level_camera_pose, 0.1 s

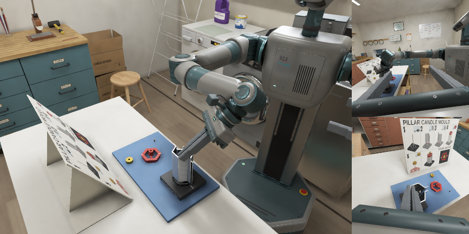R 17 539 564, -67 73 -8, -13 0 99, 2. L 429 379 543, -70 7 71, 71 -5 70, 128. Base. Camera 1567, -1 58 82, 100 1 0
R504635391433573492487500599002 L607595386430507571571495570128 B500500500

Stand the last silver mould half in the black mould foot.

R505635391433573492487499599000
